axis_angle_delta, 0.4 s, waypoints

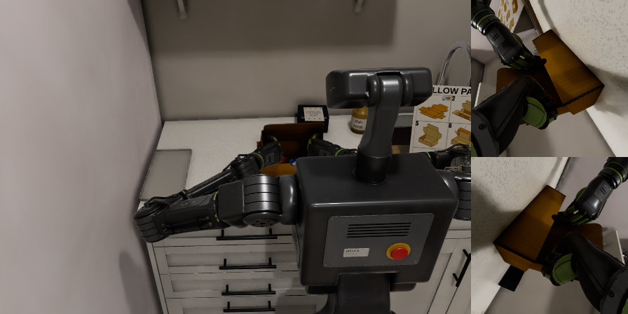R 511 1 1014, 97 -11 -21, 11 99 0, 0, tips 14 28 123, 19 41 122, 4 42 123, -12 47 122, -27 49 109. L 509 174 1012, 97 11 -20, -11 99 1, 0, tips 15 -27 123, 20 -41 122, 4 -42 123, -12 -47 122, -28 -49 109. Base. Camera -603 257 1744, 82 2 -56, 0 -100 -4

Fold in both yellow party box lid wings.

right position: 0.0 -0.2 0.0; rotation: -0.10 0.95 -0.28 0.2; thumb: 0.0 -0.1 0.0; index: 0.0 0.1 0.0; middle: 0.0 0.1 0.0; ring: 0.0 0.1 0.0; little: 0.0 0.1 0.0
left position: 0.0 0.0 -0.2; rotation: 0.72 0.62 0.32 0.3; thumb: 0.1 -0.9 -0.2; index: -0.1 0.5 -0.3; middle: 0.0 0.0 0.0; ring: 0.0 0.0 0.0; little: 0.0 0.0 0.0
base: 0.0 0.0 0.0
